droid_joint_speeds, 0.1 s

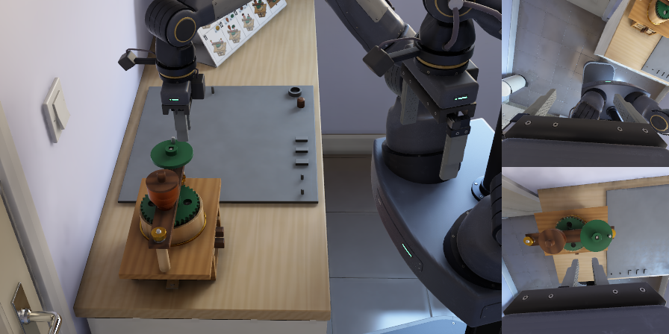R joints 4 36 27 72 -35 84 43, 543 -170 291, 1 0 -100, -29 -96 0, 25. L joints -23 -11 7 88 -17 112 24, 267 220 493, 0 0 -100, 0 -100 0, 110. Torso joints 585. Base. Camera 653 864 1070, -17 -74 -65, -97 25 -4

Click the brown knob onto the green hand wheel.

[0.51, -0.52, -0.02, 0.79, 0.15, -0.42, -0.25, 0.72, 0.00, 0.00, 0.00, 0.01, 0.00, 0.00, 0.00, 0.00, 0.001, 0.000, 0.000, 0.00]
